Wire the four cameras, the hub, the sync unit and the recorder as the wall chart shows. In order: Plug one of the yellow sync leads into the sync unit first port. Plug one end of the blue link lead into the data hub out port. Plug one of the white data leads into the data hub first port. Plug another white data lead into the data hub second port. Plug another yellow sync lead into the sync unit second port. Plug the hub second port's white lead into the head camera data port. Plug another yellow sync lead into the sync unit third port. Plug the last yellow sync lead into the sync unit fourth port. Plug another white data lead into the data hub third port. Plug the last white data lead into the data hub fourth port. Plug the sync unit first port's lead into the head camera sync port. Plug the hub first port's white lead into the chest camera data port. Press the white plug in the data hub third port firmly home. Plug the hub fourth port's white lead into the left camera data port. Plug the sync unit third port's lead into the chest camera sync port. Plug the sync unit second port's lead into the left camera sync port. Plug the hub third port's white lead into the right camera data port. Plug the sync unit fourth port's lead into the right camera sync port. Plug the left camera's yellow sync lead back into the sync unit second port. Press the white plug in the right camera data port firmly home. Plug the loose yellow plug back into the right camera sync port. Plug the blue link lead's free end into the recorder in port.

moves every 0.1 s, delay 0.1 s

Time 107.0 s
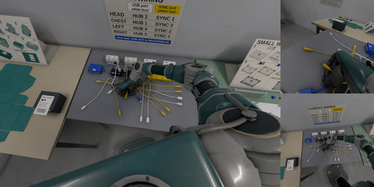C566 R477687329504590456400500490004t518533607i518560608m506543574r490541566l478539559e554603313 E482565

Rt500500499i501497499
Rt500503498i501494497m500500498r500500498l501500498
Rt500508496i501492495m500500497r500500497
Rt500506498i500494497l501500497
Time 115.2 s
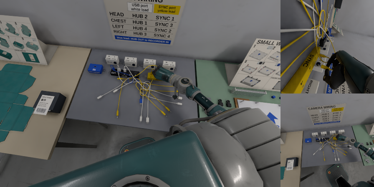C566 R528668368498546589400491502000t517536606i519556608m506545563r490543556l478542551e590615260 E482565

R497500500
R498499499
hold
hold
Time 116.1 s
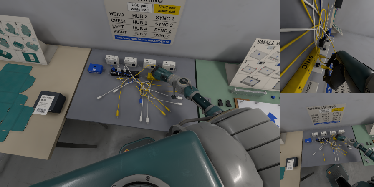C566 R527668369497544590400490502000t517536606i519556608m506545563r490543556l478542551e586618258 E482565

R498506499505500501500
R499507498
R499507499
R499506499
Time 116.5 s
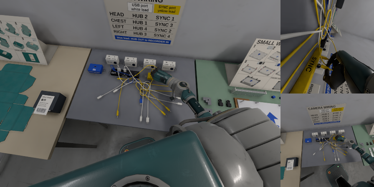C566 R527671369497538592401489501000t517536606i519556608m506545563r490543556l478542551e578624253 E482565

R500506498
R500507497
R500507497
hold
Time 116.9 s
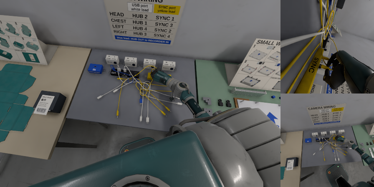C566 R527673369496538593401489501000t516536606i519556608m506545563r490543556l478542551e575625253 E482565

R500505498
hold
hold
hold
hold
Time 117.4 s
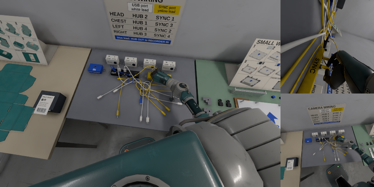C566 R527673369496538593401488501000t516536606i519556608m506545563r490543556l478542551e575625253 E482565

hold
hold
R500503498t503517490
R500501498t503512494i502488493m500499502r500499502l500499501
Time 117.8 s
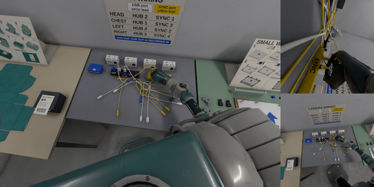C566 R527673369496538593401488501000t516536606i519556608m506545563r490543556l478542551e575625253 E482565

R500500498t502503498i500498497m500499506r500499503l501497503
R500499499499500499500t502497500i499505499m500498508r500497508l501498507
R499495500498500498500t501496501i499506500m500499508r500499505
R498491500498500497500t501495501i499506500m500500503l500500504
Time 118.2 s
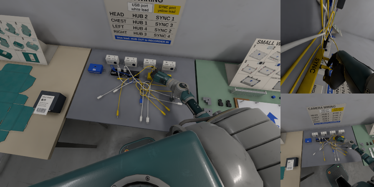C566 R527672368497539592401490501003t518534606i518560607m506543571r490541562l479539557e578624253 E482565

R498489500497499496500t500497501m500500502r500500502l500500502
R498491500497499496500t500499500i500501500m500500502
R499494500498500498500t500501500i500499500r500500502
Rm500501502r500500502
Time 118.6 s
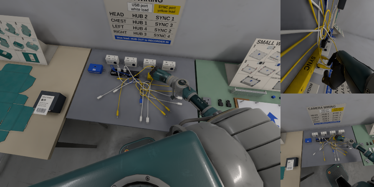C566 R526669369498543590400495501007t518531606i518563608m506543573r490541564l479539559e585619258 E482565

hold
Rt500502500i500498500
Rt500504500i501495500
hold
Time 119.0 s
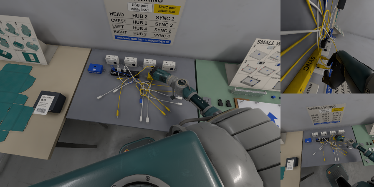C566 R526669368498543590400494501004t518533607i518561608m506544574r490541566l479539559e586618259 E482565

Rt500503500i501495500
Ri500495500
Rt500502500i500495500
Rt500502500i500495500
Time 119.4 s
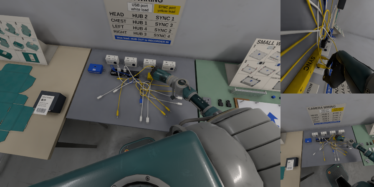C566 R526669368498543590400494501000t518536607i519555608m506544574r490541566l479539559e586618259 E482565

Rt500498500i500499500
Rt500502498i501496498m500500499r500500499
Rt501507496i502493496m500500497r500500497l500500498
Rt501510495i502491495l501500497
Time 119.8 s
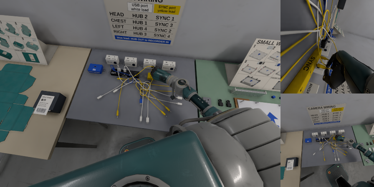C566 R526669368498543590400494501000t518537606i520553608m506544573r490541565l479539559e586618259 E482565

Rm500500497r500500497
Ri500492495m500500497r500500497l501501497
Rt501509495i500491494m500500497
R500501499t501507496i500492495m500500497r500500497l500500498
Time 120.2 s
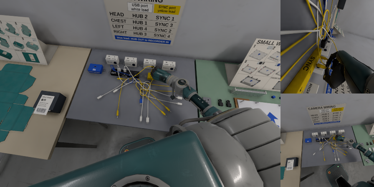C566 R526669368498543590400494501000t517538606i520552608m506544570r490541561l479540555e586618259 E482565

R500502499t501504498i501495497m500500497r500500497l500500498
R499504498i501495498m500500497l500500498
R500506498t501505498i501494497m500500497r500501498l500501498
R500508498t501507497m500500497r499501498
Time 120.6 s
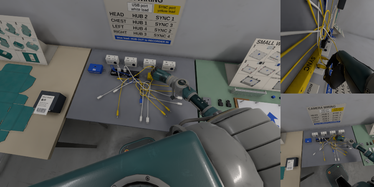C566 R526670369498543590400494501000t516537606i519553608m506544566r491541558l479540552e585619258 E482565

R500510499t502508497i501493496l500501499
R500511498t502508496i501492495m500501498r499501499l500501499
R501511498t503509496i502491495
R501509499r500502499
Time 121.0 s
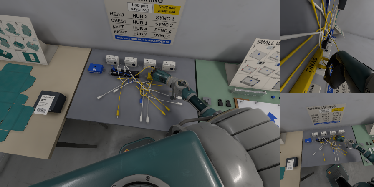C566 R526672369498543590400494501000t516538605i519553608m506545563r490542557l478542551e584620258 E482565

hold
hold
hold
Rt503507496i502493495m500500501r500500501
R500507498t502501499i500501498m500500502r500500503l501498502
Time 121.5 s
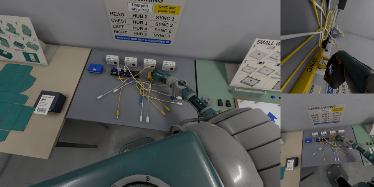C566 R527671369498542591400494501000t516538605i519553608m506545563r490543556l478542551e583620258 E482565

R500506498t502493501i499509500m500500507r500496506l500499504
R500504497t501490501i498512500m500499510r500496506l500498505
R500500497t501490501i498512501m500498508r500498506l500499504
R499493499t500495501m500499505r500500504l500500502
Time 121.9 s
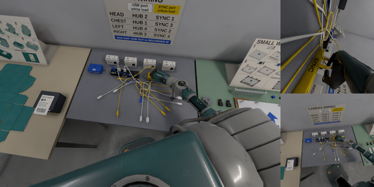C566 R527672368498543590400494501010t517529606i518565607m506544572r490539563l478539556e584620257 E482565

R499488497i499501500r500501503l501500502
R499486493
R499483489l500500502
R498480485l500500502
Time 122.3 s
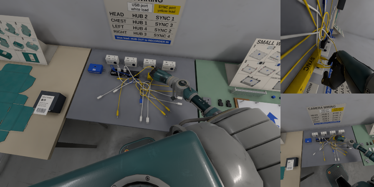C566 R527668366499543590400494501012t518528607i517566607m507543574r490540566l479539558e588617257 E482565

R498477480
R497476478
R497478479
R497481482
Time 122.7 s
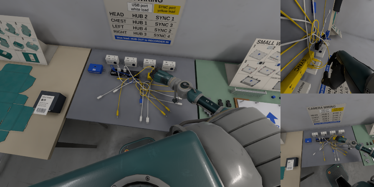C566 R526658358499543590400494501012t517528607i517566607m507543574r490540566l478539560e599606257 E482565

R497486488
R498491492
R498496496
hold
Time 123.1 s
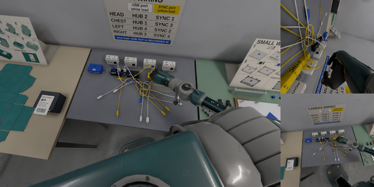C566 R526654354499543590400494501012t517528607i517566607m507543574r490540566l478539560e603602257 E482565

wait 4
Rt500500501i500501503
Rt500494508i498509511
Rt500480516i497524517
Rt499469516i498532513
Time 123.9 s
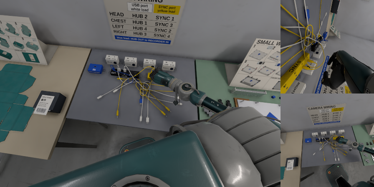C566 R525654354499543590400494501018t517524612i516572616m507543574r490540566l478539560e603602257 E482565

Rt499471509i500525505
Rt498479500i501512500
Ri501507499
hold
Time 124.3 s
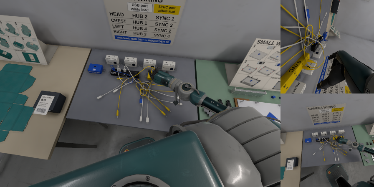C566 R525654354499543590400494501065t516493624i515602625m507543574r490540566l478539560e603602257 E482565

hold
hold
R497499499499499499500t500507502i500498501
R495498500499497499500t500513501i500492501
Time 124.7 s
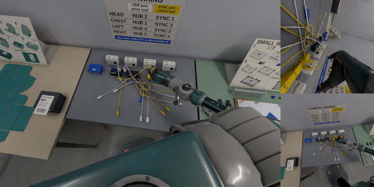C566 R525654354498544590400495501069t515489623i516604624m507543574r490540566l478539560e603601258 E482565

R490497501498494498500t500516501i500488501
R485498501496491498500t499512500i499487500
R480496502494488497500t499511500i499489500
R477496502493486496500t500513500i500488500
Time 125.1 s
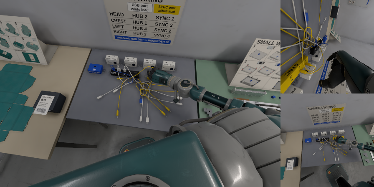C566 R521654355491547588400497492047t515505624i515590625m507543574r490540566l478539560e605597265 E482565

R478496502494486495500t500513500i500488500
R480497502494487495500t500511500i500489500
R482497501495488495500t500509500i500488500
R483497501495489495500t500508500i500488500
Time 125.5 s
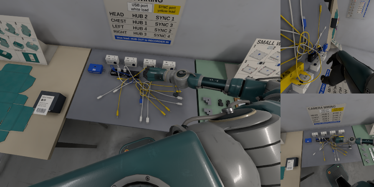C566 R511653356478556580404503472023t515521625i515574626m507543574r490540566l478539560e605581289 E482565

R482498500495489496500t500509500i500494500
R481499501495489495500t500503500i500494500
R479500501495487494500t500504500
R477499502495486493500t501503499i501494499
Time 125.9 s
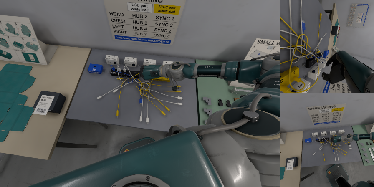C566 R505653356471562573409506459012t515527625i515566626m507543574r490540566l478539560e600574299 E482565

R476500501495486492500t500502500i500499500
R476501501496486492500
R476501501496485492500
R477501501496485491500
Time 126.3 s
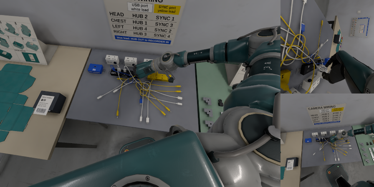C566 R494654357463571561422512438009t515529625i515564626m507543574r490540566l478539560e586563317 E482565

R476501502497486491500
R476501502498486491500
R476501501498486491500
R476500501498486491500
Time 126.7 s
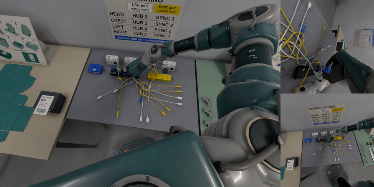C566 R485655358461577550439519423009t515529625i515564626m507543574r490540566l478539560e572558326 E482565

R476501501499487491500
R476502501500487491500
R476502501500487491500
R476502501500487491500
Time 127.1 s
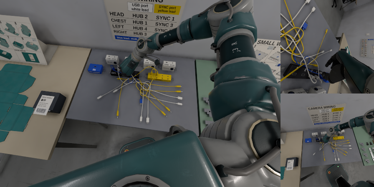C566 R475656358462583542457524413009t515529625i515564626m507543574r490540566l478539560e556556332 E482565

R476503501501487491500
R477504501502487492500
R478505501502488492500
R481507501502490493500
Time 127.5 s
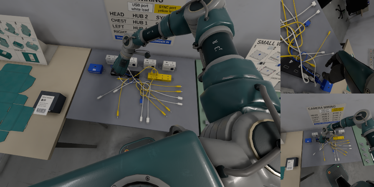C566 R468657359465586537474529408009t515529625i515564626m507543574r490540566l478539560e544556334 E482565

R484511500502492495500
R489513500501494496500
R493514499501496498500
R496512499
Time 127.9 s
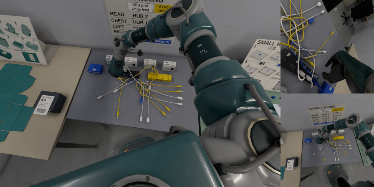C566 R462663360467588535487532406009t515529625i515564626m507543574r490540566l478539560e532560334 E482565

R499510498
R500505499500500499500
R500502499
R499501498
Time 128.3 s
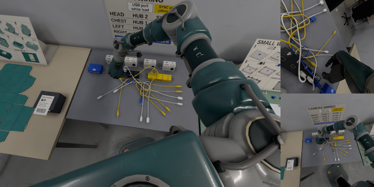C566 R462666360467588534488532406009t515529625i515564626m507543574r490540566l478539560e530563333 E482565

hold
hold
hold
R498501499500500501500t500501500i500499500
R496504500499500503500
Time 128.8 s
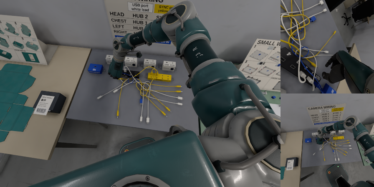C566 R461666360467588534488532406009t515529625i515564626m507543574r490540566l478539560e530563333 E482565

R494509501497501505500
R492513502496501506500
R493517502496501505500
R495518501497501505500
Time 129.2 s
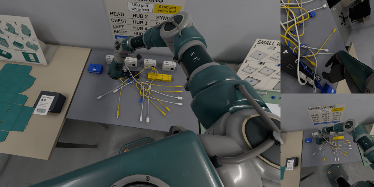C566 R459670361462587531485527405008t515530625i515563626m507543574r490540566l478539560e529569332 E482565

R499517500
R503516499
R506513499
R507511499
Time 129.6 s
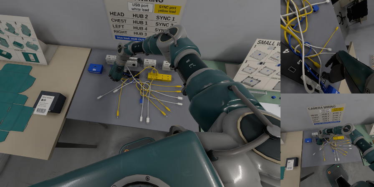C566 R459678361459586529483524404008t515530625i515563626m507543574r490540566l478539560e528579329 E482565

R507508499
R506507498
R506506498
R505505498
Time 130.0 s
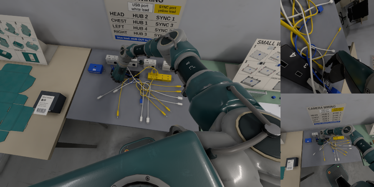C566 R462681361459586529483525405008t513531624i515563626m507543574r490540566l478539560e529581328 E482565

R504503498
R504503498t503499500
R503503499i500501500
Rt504499500i500502500
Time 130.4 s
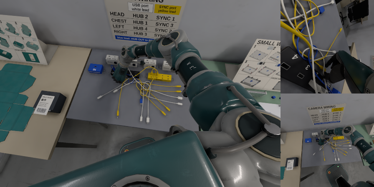C566 R463682361458586530483525405007t513531624i515562625m507543574r490540566l478539560e530581329 E482565

Rt503505500i501495500
Rt502504500i500496500
Rt502504500i501495500
Rt501504500i501495500
Rt501504500
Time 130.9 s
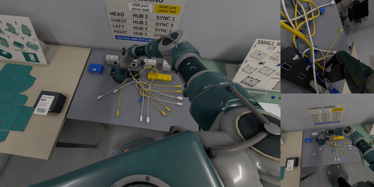C566 R463682361459586529483525405002t514534624i516558625m507543574r490540566l478539560e529581329 E482565

Rt501504500i500495500
Ri501496499
Rt502508498i502491497m500500498r500500498l501500498
Rt502509498i502491497m500500497r500500497
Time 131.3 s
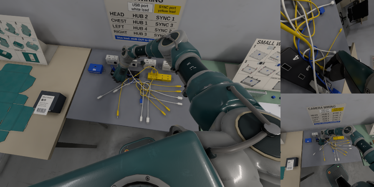C566 R463682361459586529483525404000t514536625i516555626m507543574r490540566l478539560e529581329 E482565

Rt502509497m500500497l500500497
Rm500500497r500500497
Rm500500497l500501498
Rr500501498
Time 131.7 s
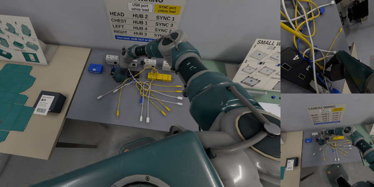C566 R463682361459586529483525404000t514537624i517554626m507543569r490540562l478540556e529581329 E482565

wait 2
R499502499
R497502499
R494502498
R490502498
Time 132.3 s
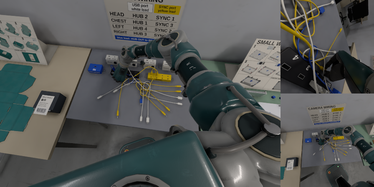C566 R462682361459586529483525405000t514536624i517553626m507543569r490541561l479540555e528581328 E482565

R487502497500500500500
R486502496
R485502495
R485502495
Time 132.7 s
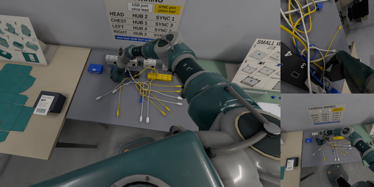C566 R457682361459586530483525405000t514535624i517553625m507543569r490541561l479540555e524582327 E482565

R485502495
R485502495
R488502495
R491502496
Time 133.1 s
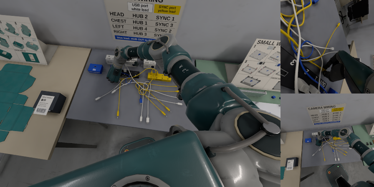C566 R453682360459586530483525405000t514535624i517552625m507543569r490541561l479540555e520583326 E482565

hold
hold
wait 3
R496502496
R493502495
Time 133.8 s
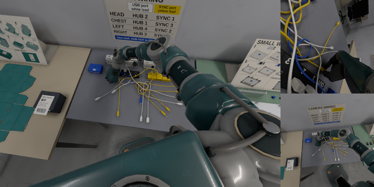C566 R451682360459586530483525405000t514535624i517552625m507543569r490541561l479540555e519583326 E482565

R488502493
R485502492
R481502490
R479502489
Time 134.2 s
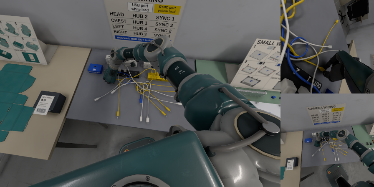C566 R446682358459586530483525405000t514535624i517552625m507543569r490541561l479540555e515584325 E482565

R477502488
R478502488
R478502488
R478502489
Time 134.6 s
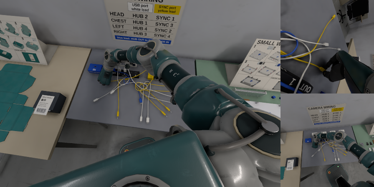C566 R438682355459586530483525405000t514535624i517552625m507543569r490541561l479540555e509585322 E482565

R482502490
R486502491
hold
hold
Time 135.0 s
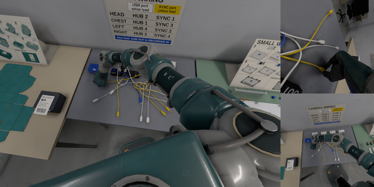C566 R433682353459586530483525405000t514535624i517552625m507543569r490541561l479540555e505586320 E482565

hold
R499500497t502508498i500496498
R498498497t501503500i500499500e501504498
R498495497t500499500i500501500e505502500
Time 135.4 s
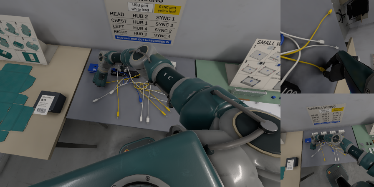C566 R433682353459586530483525405000t514535624i517552625m507543569r490541561l479540555e505586319 E482565

R499490497t500498500
R500482498t500497500i500502500
R501476498t500494500i499508500m500500502r500500502l500500501
R501471498t501495500i499510500m500500504l500499502
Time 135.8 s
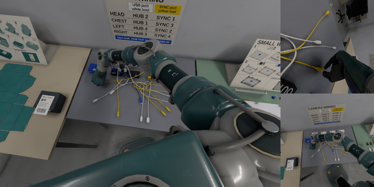C566 R433677352459586530483525405001t513533625i517554625m507543569r490541561l479540555e508585322 E482565

R500467498t501498500i498508500m500500504r500499503l500499503
R499466498r500500502
R500470498i499502500m500500502r500500502
R500482498r500500502l501500501
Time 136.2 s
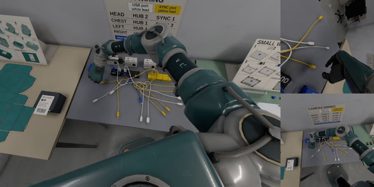C566 R433663352459586530483525405009t514530625i515563625m507543573r490541565l478539558e516572329 E482565

hold
hold
hold
R500499499
hold
